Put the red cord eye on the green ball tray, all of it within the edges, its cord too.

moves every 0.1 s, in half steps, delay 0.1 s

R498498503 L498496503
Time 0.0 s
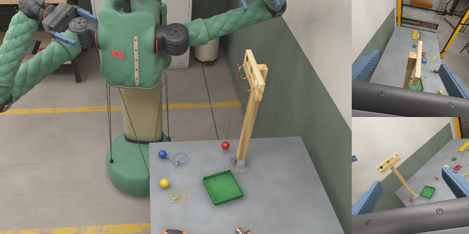C544 R427648500589518458454527415110e312744522 L580642535514538408401508489110e629701664

R507500504
R520504505499498502500
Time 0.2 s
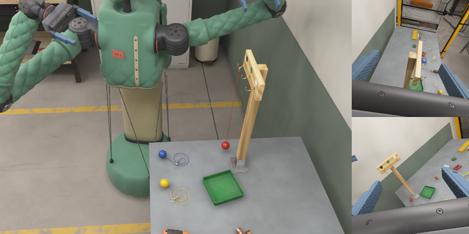C544 R427648500589519458454527415110e312744522 L580642535513538408401508489110e629701664

R547512507499496502500
R577522511498494503497 L498498503
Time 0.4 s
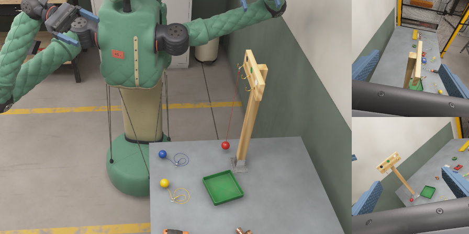C544 R431649500589519459455526415110e313744521 L579642535514538408401508489110e629701664

R596528511497492505500
R602530512495492504497
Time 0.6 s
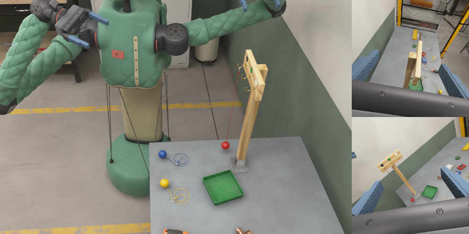C544 R440652501590520461457525414107e318744519 L580642535514538408401508489110e629701664

R597530514495492504500
R597530514497490505496
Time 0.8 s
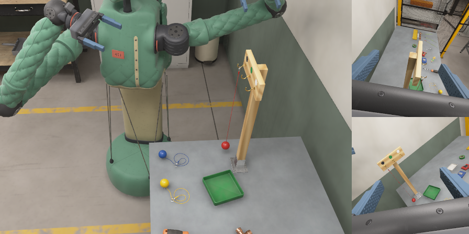C544 R451656502590521463459523412104e324743516 L580643535513538408401508489110e629701664

R595528513497490505500e576508471
R597530514497490505494
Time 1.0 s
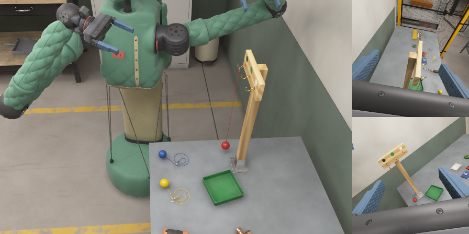C544 R462659503591523466461521410100e331743513 L580642535514538408401508489110e629701664

R599530513497490505500
R599530513497490505493
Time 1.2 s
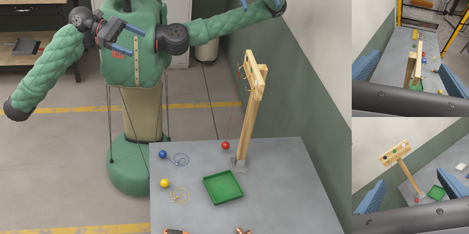C544 R473663504592524469464519409094e339744510 L580642535514538408401508489110e629701664

R598530512497490505500
R597530514497490505492
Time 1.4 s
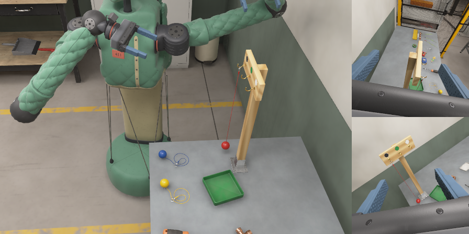C544 R484666505593526473468518407087e346743507 L580642535514538408401508489110e629701664

R595530513495490504500
R599532513494490506491
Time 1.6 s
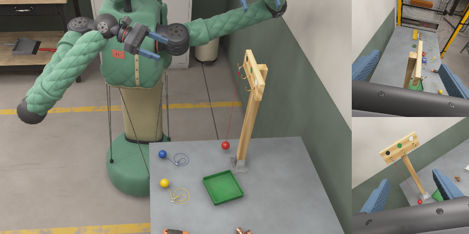C544 R494670506593527476471516406079e354743505 L580642535514538409401508489110e629701664

R599532513496488507500
R597530514496488507490
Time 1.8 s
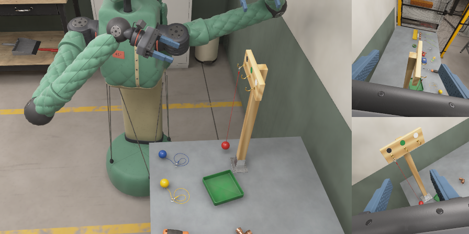C544 R505673507593529479474513404070e362743504 L580642535514538409401508489110e629701664

R597532514496486507500
R597534514495486509489
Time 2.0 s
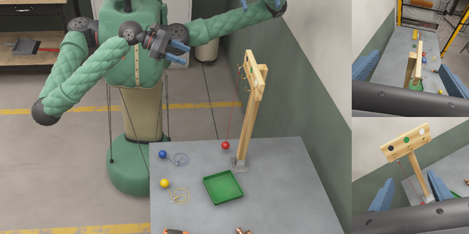C544 R516677508593532483478512403060e369743503 L580643535514538409401508489110e629701664

R597534514495484509500
R594532514493484508489e588504501
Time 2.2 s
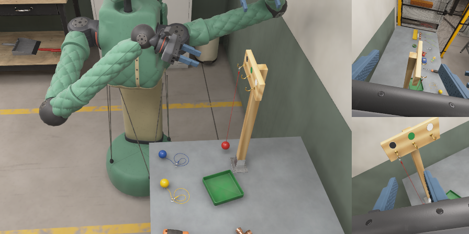C544 R527681509593535487483509402049e377742502 L580643535514538409401508489110e629701664

R597536514492482509500e587500503
R594536514493480512496e587494506
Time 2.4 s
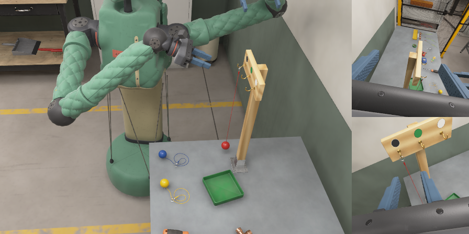C544 R537685510593537493489507401038e386742502 L580643535514538409401508489110e629700664

R581534513493480512500e578490507
R565528513494480510500e568492508
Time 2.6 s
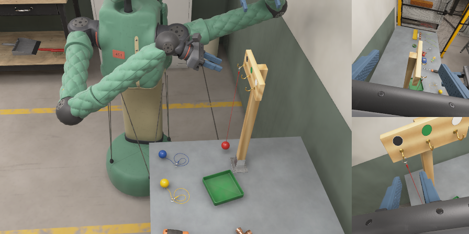C544 R547689511591541499497504400034e394741503 L580642535514538409401508489110e629700663

R542520508495484509500
R521508508495490504500
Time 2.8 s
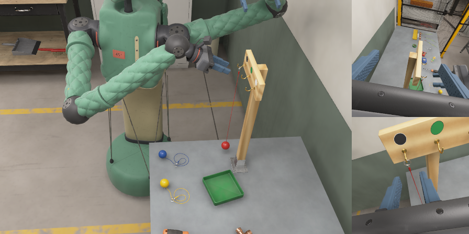C544 R554693512589545504504502400034e401740504 L580643535513538408401508489110e629700663

R508504507496496502500
hold
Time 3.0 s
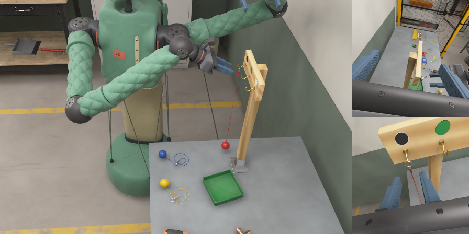C544 R556694512588546506507500400034e403739504 L580642535513538408401508489110e629700663

L496496502
R499496502
R499496502
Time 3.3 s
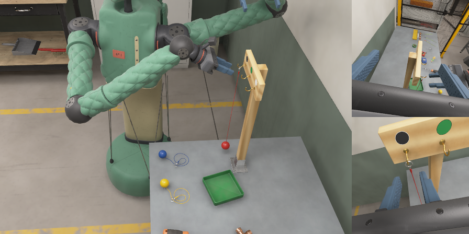C544 R556694512588547506507500400034e404739504 L579642535514538408401508489110e629700663

R502500504
R508504502500500500492
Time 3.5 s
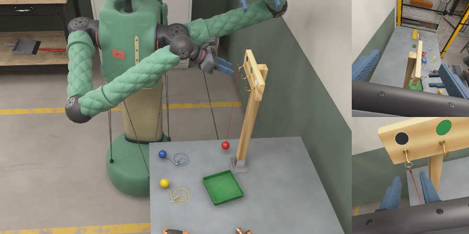C544 R556694512588547506507500400034e404739504 L580642535513538408401508489110e629700663

R517510503
R526514504500500500488
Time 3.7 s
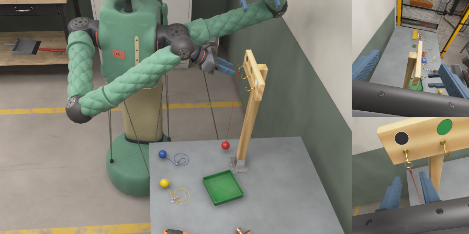C544 R557695512588547506507500400034e405739504 L580642535513538408401508489110e629700663

R530516504
R526512504
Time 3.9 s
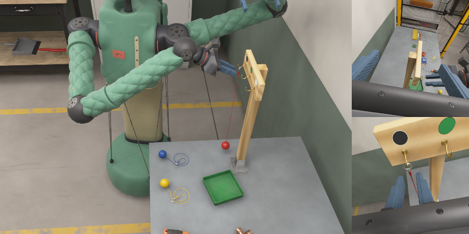C544 R560696512588547506507500400022e407740504 L579642535513538408401508489110e629700663

R519508504
R511504504500500500500
